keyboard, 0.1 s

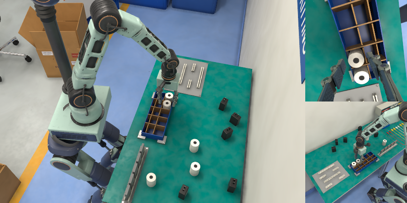R 67 1120 886, 0 100 1, -96 0 27, 56. Base. Camera 2000, 0 79 62, 100 0 0

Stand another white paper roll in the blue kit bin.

> d7 r7 s14
